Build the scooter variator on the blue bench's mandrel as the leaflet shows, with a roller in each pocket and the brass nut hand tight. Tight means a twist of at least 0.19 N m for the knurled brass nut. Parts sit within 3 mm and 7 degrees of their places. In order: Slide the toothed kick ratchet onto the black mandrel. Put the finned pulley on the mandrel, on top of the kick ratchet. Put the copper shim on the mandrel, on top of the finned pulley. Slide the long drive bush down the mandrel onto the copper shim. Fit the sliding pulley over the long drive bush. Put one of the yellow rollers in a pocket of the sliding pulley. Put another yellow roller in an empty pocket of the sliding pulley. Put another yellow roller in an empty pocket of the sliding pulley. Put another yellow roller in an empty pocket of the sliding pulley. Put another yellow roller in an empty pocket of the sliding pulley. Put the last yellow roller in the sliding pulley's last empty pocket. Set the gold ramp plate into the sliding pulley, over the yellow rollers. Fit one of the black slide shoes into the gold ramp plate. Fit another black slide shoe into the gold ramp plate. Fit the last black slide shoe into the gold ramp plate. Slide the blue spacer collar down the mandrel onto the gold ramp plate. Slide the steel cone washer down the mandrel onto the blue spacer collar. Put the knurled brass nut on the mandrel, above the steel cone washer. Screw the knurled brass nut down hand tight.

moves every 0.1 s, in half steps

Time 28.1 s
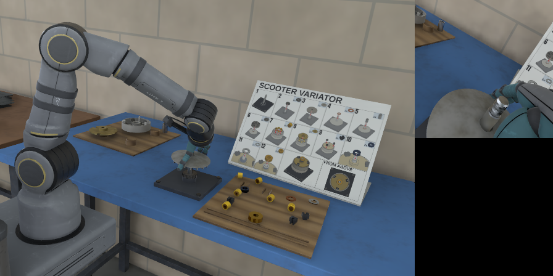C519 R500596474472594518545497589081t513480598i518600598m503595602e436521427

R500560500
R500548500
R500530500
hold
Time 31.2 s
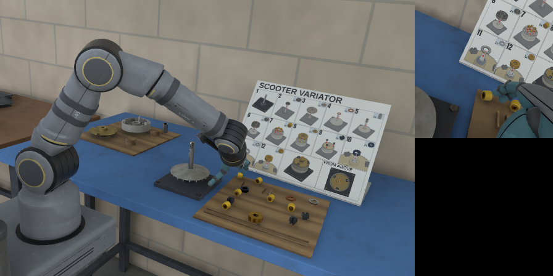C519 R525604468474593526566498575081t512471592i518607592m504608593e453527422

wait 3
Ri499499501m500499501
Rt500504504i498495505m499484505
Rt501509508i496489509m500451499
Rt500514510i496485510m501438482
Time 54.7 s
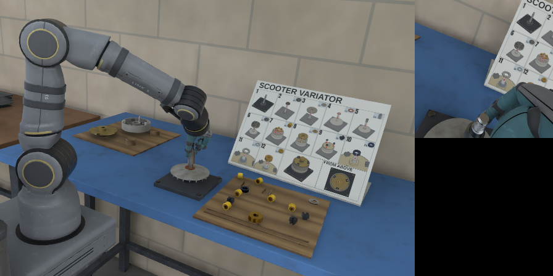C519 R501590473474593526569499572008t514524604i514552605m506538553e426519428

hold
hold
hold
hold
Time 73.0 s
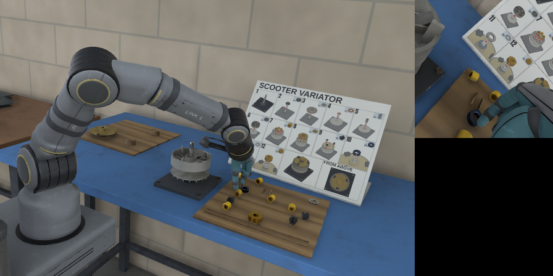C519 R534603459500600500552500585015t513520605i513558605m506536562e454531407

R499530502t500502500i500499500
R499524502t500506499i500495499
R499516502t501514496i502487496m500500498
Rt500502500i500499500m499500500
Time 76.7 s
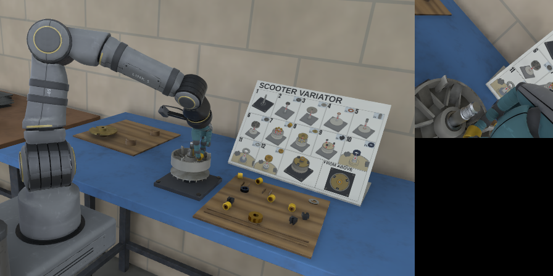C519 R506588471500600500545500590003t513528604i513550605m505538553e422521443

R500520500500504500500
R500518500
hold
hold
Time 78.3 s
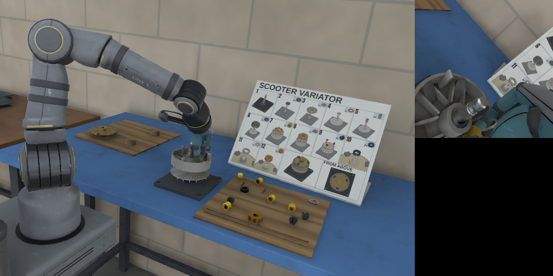C519 R506592471500600500547500589003t514528604i513550605m505538553e423521443

Rt499500500i500499500
Rt500499500i500501500
Rt500499500i500502500
Rt500498500i499503500
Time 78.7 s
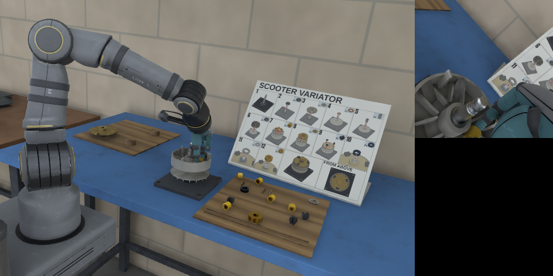C519 R506592471500600500547500589006t513526605i513552605m505538553e423521443

Rt500497500i499503500
Rt500495500i500505500m500499503
Rt500497500i500504500m500498504
Rm500499506
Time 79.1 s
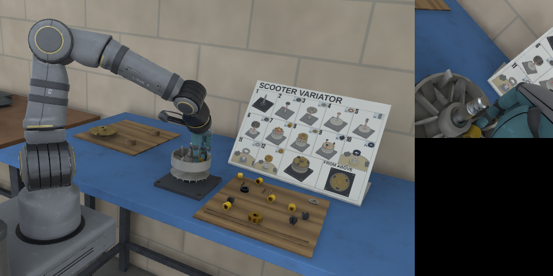C519 R507592471500600500547500588011t513522605i513556605m505536556e423521442

Rm500500503
Rm500500502
Rm500500502e500496481
Re502494469
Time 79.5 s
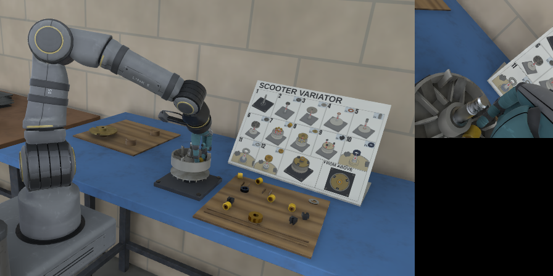C519 R507592471500600500547500588012t513522605i513557606m505536559e423521442

Rm500500502e505492460
R500494500m500500502e503494465
R502472501e494496481
R509452503500502500500e495498490
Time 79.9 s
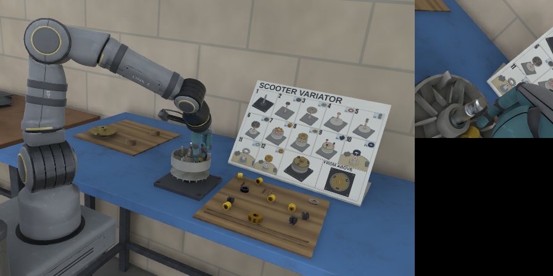C519 R507590471500600500547500588012t513522605i513557606m505536561e423520437

R541454509500508500500m500501501
R575472516500514500500m500501501
R608502523500520500500
R630526528503524499500
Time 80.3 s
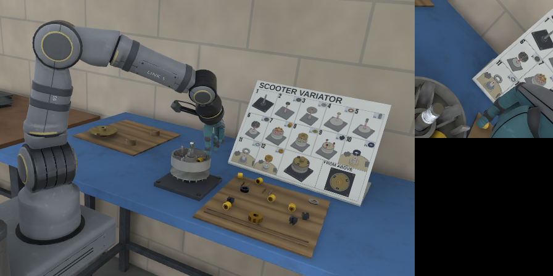C519 R514586472499600499551501586012t513522605i513557606m505536562e431520428

R638544535503526497500
R641558538503526497500
R639564538501526498500
R632564535500524500500
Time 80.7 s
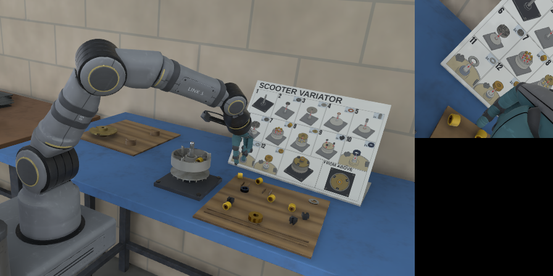C519 R537594477499600501563500578012t513522605i513557606m505537562e454528418

R613556529499522497500
R587546523499518497500
R556530514
hold
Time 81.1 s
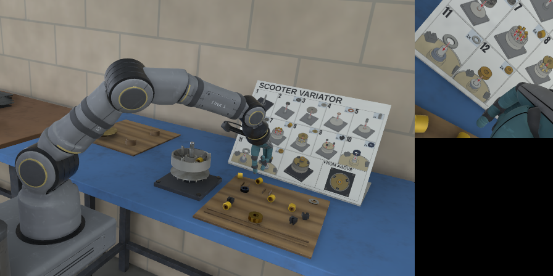C519 R550600480499600500570500572012t513522605i513557606m505537562e467537423

hold
hold
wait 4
R499496502
hold
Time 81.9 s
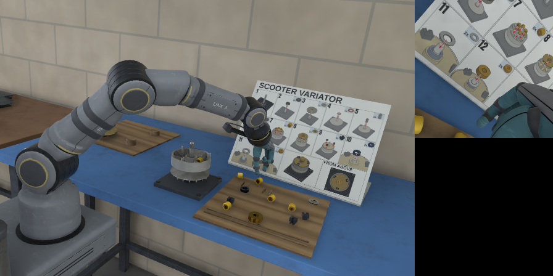C519 R551601481500600500570500571012t513522605i513557606m505537562e467537424

hold
hold
hold
R501514498
R501530498
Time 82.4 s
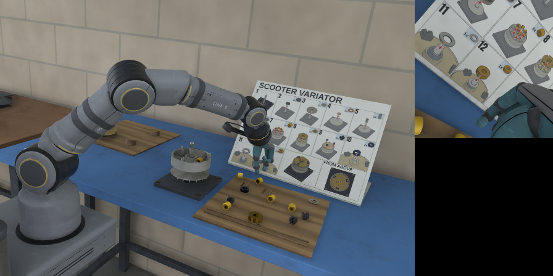C519 R551600481500600500570500571012t513522605i513557606m505537562e467537424

R501542498
R501542498
R498530499
hold
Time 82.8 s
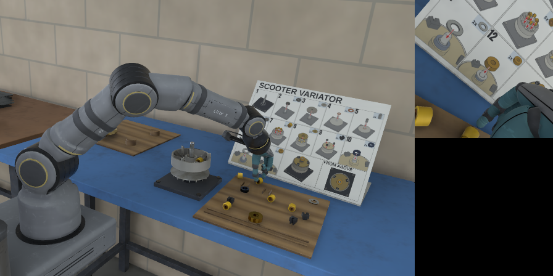C519 R551607480500600500570500571012t513522605i513557606m505537562e469539424

hold
R499502502
hold
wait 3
Rt500506500i500494500
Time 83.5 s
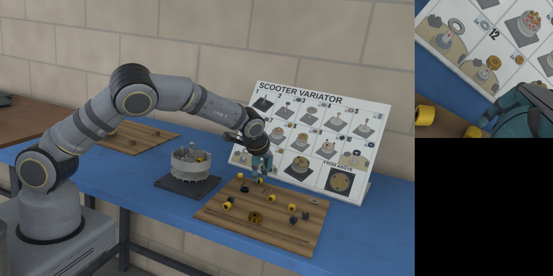C519 R551607481500600500570500571012t513522605i513557606m505537562e469539424

hold
Rt499506500i500494500
Rt500506500i501494500
Rt500501500i501497500
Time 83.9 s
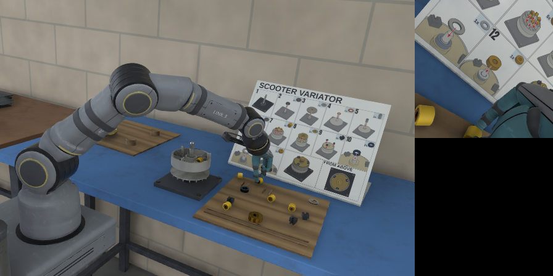C519 R551607481500600500570500571004t513528605i513551606m505537562e469539424

Rt501505498i501495498
Rt501509496i501491496m500500497
Rt501511496i501490496
R496488501500502500500
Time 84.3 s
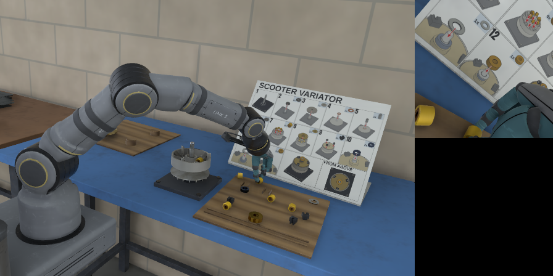C519 R551607481500600500570500571003t513528604i513550605m505537560e469539424

R487466500500506500500m500500497
R466440499500516500500
R439420499500528500500m500500497
R414408499500540500500
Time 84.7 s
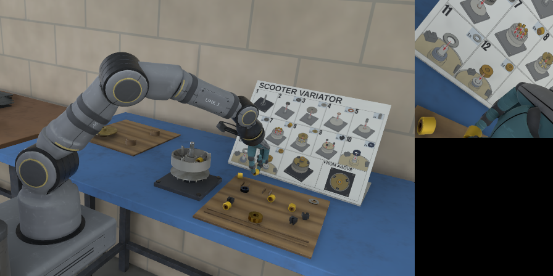C519 R546599480500600500576500565003t513528604i513550605m505537557e463534425

R399404500499548502500m500500497
R391410500499550502500
R389420499499552502500
R380440498500552500500m500500498
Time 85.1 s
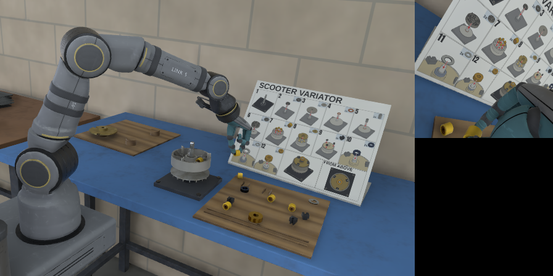C519 R530586480500600500590500544003t513528604i513550605m506537554e443523429

R372462500500552500500
R363484499500552500500
R359504500499550502500
R376522499499544502500
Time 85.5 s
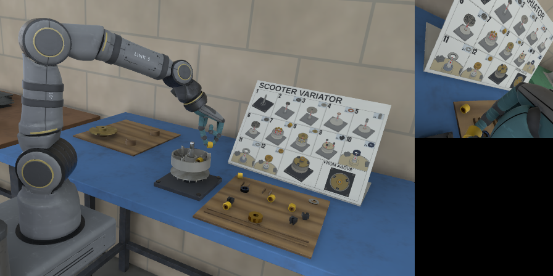C519 R512583480501600501598499522003t513528604i513550605m506537553e422519431

R408534499497534501500e422506508
R444534498
R473526499
R490514499499504502500
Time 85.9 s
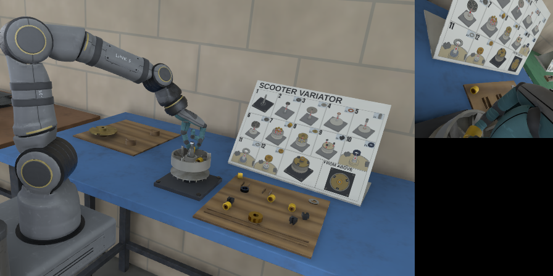C519 R500588480500600500600500507003t513528604i513550605m506537553e412520432

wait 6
R501500503
hold
hold
R502500501
hold
hold
R500504500501502498500
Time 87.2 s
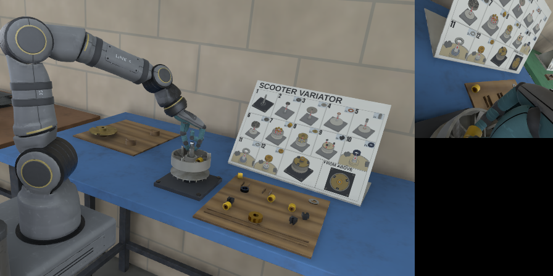C519 R500588480500600500600500507003t513528604i513550605m506537553e413520432

R500508500500502494500
R498508499
R500506500
R500512500
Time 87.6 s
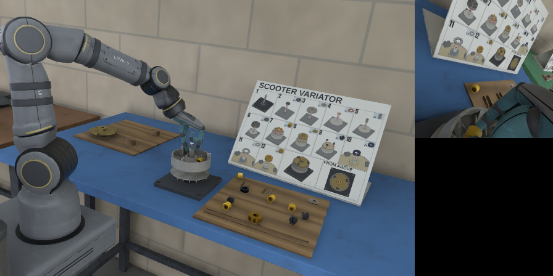C519 R500589480503600500600497506003t513528604i513550605m506537553e411520432

R502518501
hold
hold
R500504500
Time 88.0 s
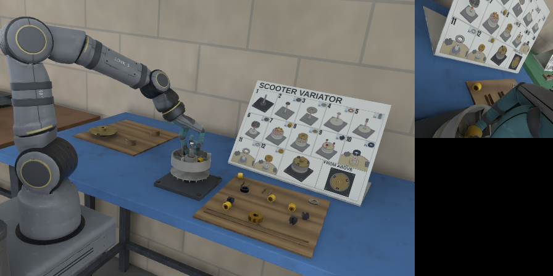C519 R500591480503600500600497506003t513528604i513550605m506537553e412520433

hold
hold
hold
Rt501505499i501495499
Rt500499500i500499500
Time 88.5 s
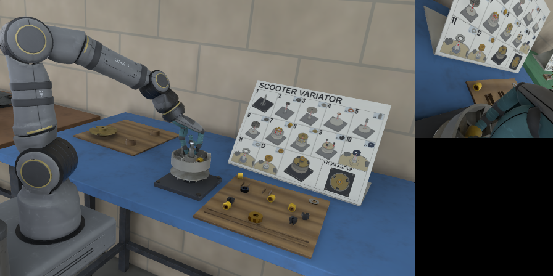C519 R500591480503600500600497506003t513528604i513550605m506537553e412520433

Ri500501500
Rt500498500i500501500
Rt500498500i500502500
Rt500498500i500503500
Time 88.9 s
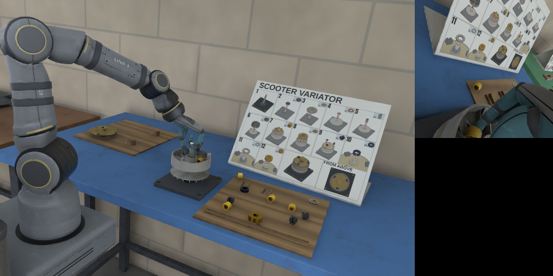C519 R500591480503600500600497506006t513526605i513552606m506537553e412520433

Rt500497500i500504500
Rt500497500m500498503
Rm500499505
Rm500500504
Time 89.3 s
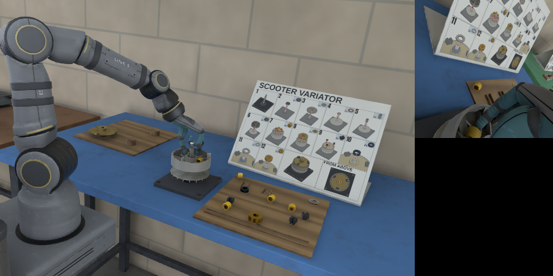C519 R500591480503600500600497506010t513524604i513556606m506536554e412520433

R504488501
R506466502
R528454505500502500500
R566454511499506502500m500500502
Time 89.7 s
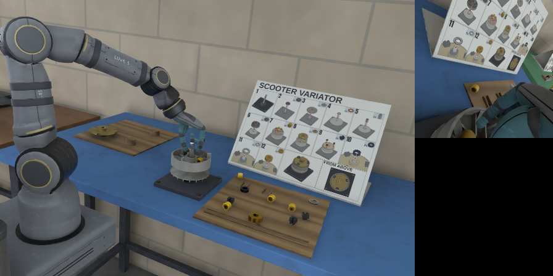C519 R501588480503600500600497506011t513522605i513556606m506536557e412520432

R602474517501510503500m500501503
R626496521501512504500
R634518521501512503500m500500502
R634538521501512503500m500500502
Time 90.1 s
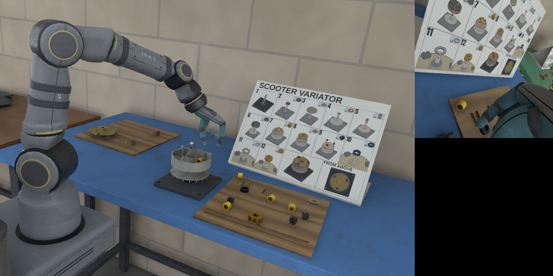C519 R516585483500600500600500501012t513522605i513556606m506537560e431520432

R626554521500510500500
R614566519500510500500
R588568514500508500500
R558566511
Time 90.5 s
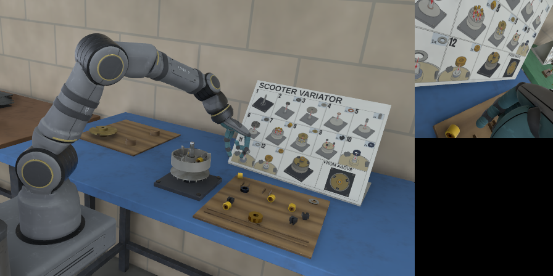C519 R534594486499600500600501495012t513522605i513556606m506537562e452527432

R530554506
hold
hold
hold
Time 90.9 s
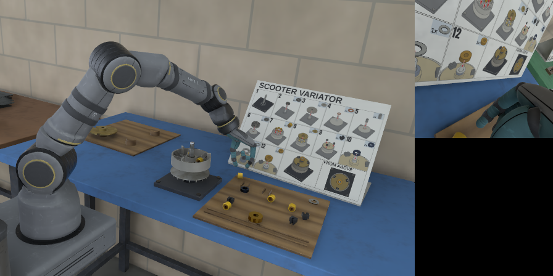C519 R538600486499600500600501494012t513522605i513556606m506537562e457530434

hold
hold
R500516500
R500530500
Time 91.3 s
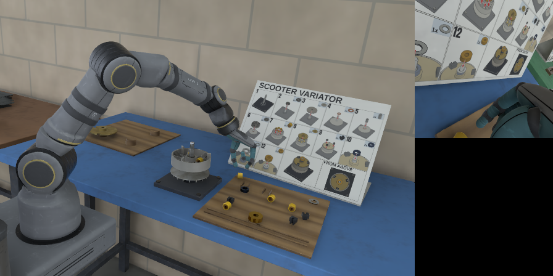C519 R538601486500600500600500494012t513522605i513556606m506537562e457530434

R500542500
R500542500
R500530500
hold
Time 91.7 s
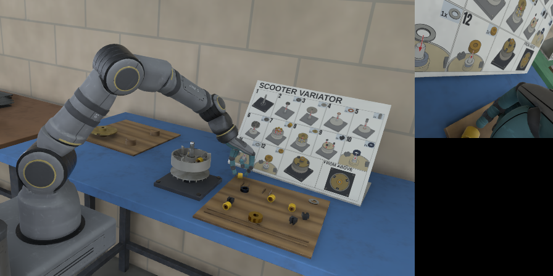C519 R538607486499600500600501494012t513522605i513556606m506537562e459531435

hold
R499502502
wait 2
Rt500503500i500497500
Rt500505500i500494500
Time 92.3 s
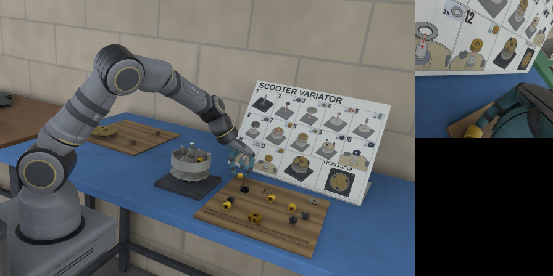C519 R537608486500600500600500494011t513523605i513556606m506537562e459531435

Rt500505500
Rt499505500i500494500
Rt500505500i501494500
Rt500503499i501496499
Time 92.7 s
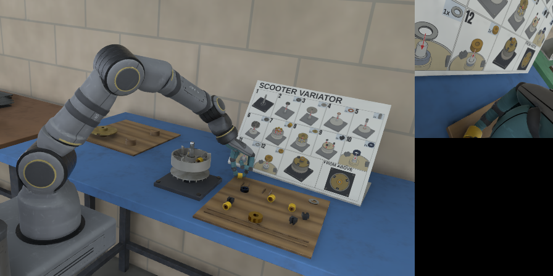C519 R537608486500600500600500494004t513527605i513551606m506537562e459531435

Rt501506498i501492497m500500499
Rt501510497i501490496m500500497
R500496500t501510497
R495474496t501512497i502490497m500500497
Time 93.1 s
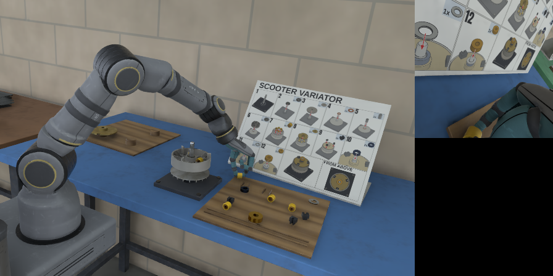C519 R537608486500600500600500494003t513527605i513549605m506537559e459531435

R484448491500498500500m500500497e472480482
R465418480500496500500t501511497e444464473
R443396468500494500500
R425384460500492500500i501489496m500500498
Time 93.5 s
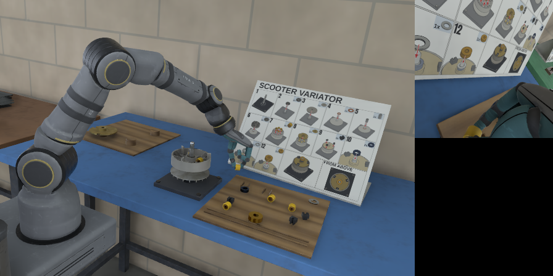C519 R534598484500600500600500496003t513528605i514550606m506537557e452527432

R414384455500490500500
R403396449497490501500
R392414443497490501500m500500498
R382444438497490501500
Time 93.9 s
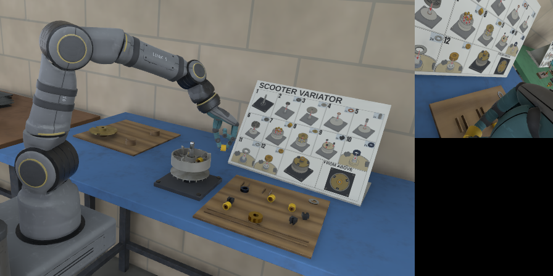C519 R520582477500600500600500501003t513528605i513549606m506537555e430520431

R380476437499490502500
R397510447
R425538460
R455554477501498503500
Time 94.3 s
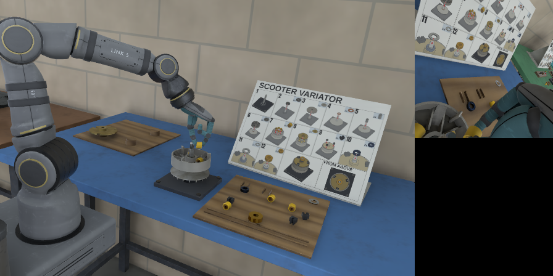C519 R504580468500600500600500505003t513528605i513549606m506537554e407522434

R479560487
R491546495
hold
hold
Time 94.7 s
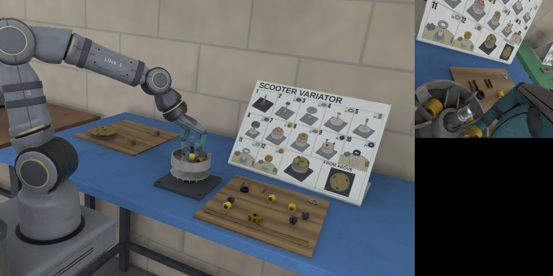C519 R501588467499600500600501505003t513528605i513549606m506537554e405522433

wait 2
R502500501
hold
R502504501501500498500
R502508501
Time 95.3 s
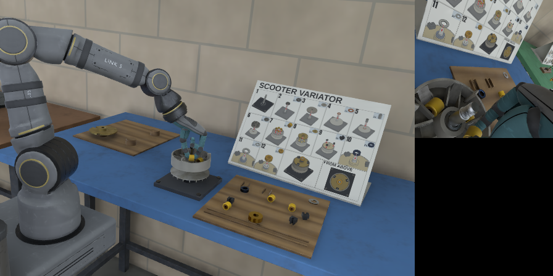C519 R501589467500600500600500505003t513528605i513549606m506537554e405522433

R502516501
R501520503499500497500
R501518503
hold
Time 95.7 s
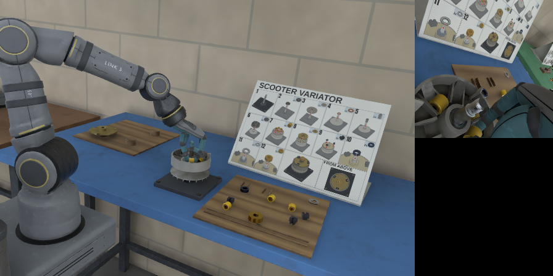C519 R501591467501600500600499505003t513528605i513549606m506537554e405522434

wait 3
Rt501505499i501495499
Rt500501500i500499500
Rt500499500i500501500
Rt500499500i500502500
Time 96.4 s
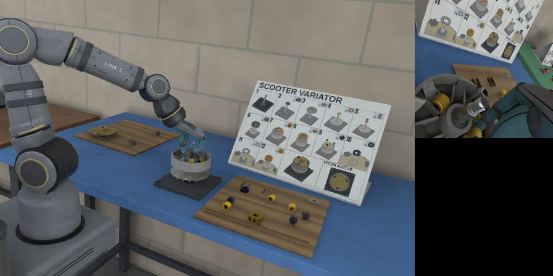C519 R501591467501600500600499505005t513527605i513551606m506537554e405522434

Rt500498500
Rt500497500i499503500
Rt500495499i499506499m500500502
Rt500497499i500505499m500498504
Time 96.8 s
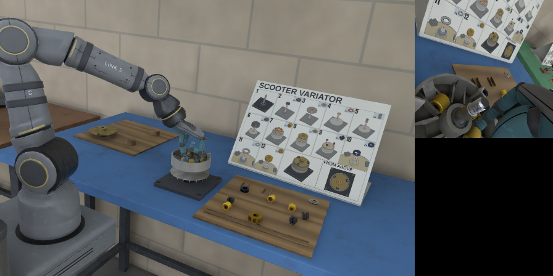C519 R501592467501600500600499505009t513524605i513554606m506537554e405522434

Rm500499506
Ri500501500m499500504
R503488499m499500502
R506466496m500500502
